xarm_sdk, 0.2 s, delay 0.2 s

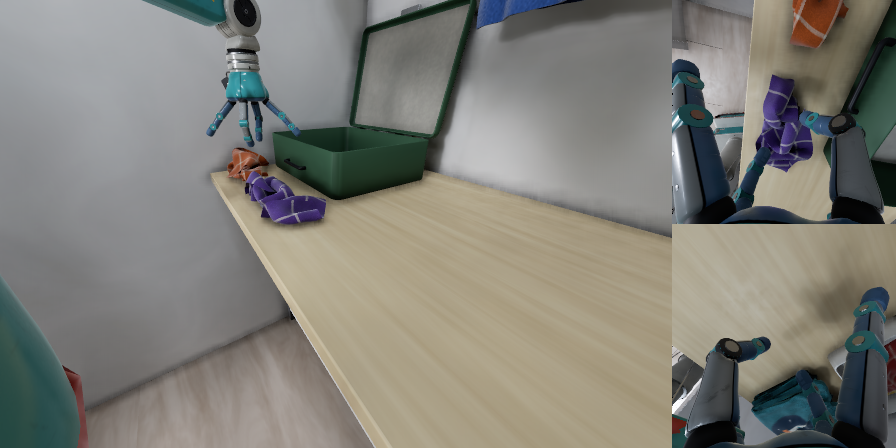R 473 -191 992, 0 0 -100, -17 -98 0, 44, tips 0 -29 123, 93 0 111, 0 29 123, -94 0 110. L 465 562 940, 0 0 -100, 76 65 1, 50, tips 0 32 123, 96 0 108, 0 -32 123, -96 0 108. Base. Head 40 28. Camera 147 58 1024, 68 57 -47, 64 -77 0
right.set_servo_cartesian([472.7, -191.3, 991.7, 179.9, 0.1, -10.0])
right.set_gripper_position(296)
right.move_thumb(0.0, -28.6, 123.4)
right.move_index(93.3, 0.0, 111.1)
right.move_middle(0.0, 28.7, 123.2)
right.move_ring(-94.4, 0.0, 110.2)
left.set_servo_cartesian([465.2, 562.4, 940.1, 179.7, -0.1, 130.2])
left.set_gripper_position(335)
left.move_thumb(0.0, 31.6, 123.4)
left.move_index(96.5, 0.0, 108.1)
left.move_middle(0.0, -31.5, 123.1)
left.move_ring(-96.3, 0.0, 108.1)
base.move(0.0, 0.0, 0.0)
head.move(39.9, 28.0)

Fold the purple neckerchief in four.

right.set_servo_cartesian([472.8, -191.3, 991.6, 179.9, 0.1, -10.0])
right.set_gripper_position(297)
right.move_thumb(0.0, -28.7, 123.4)
right.move_index(96.1, 0.0, 108.4)
right.move_middle(0.0, 28.8, 123.1)
right.move_ring(-96.9, 0.0, 107.8)
left.set_servo_cartesian([461.9, 578.2, 914.7, 179.8, -0.1, 145.7])
left.set_gripper_position(334)
left.move_thumb(0.0, 31.7, 123.4)
left.move_index(96.6, 0.0, 108.1)
left.move_middle(0.0, -31.4, 123.1)
left.move_ring(-95.8, 0.0, 108.6)
head.move(39.7, 28.0)
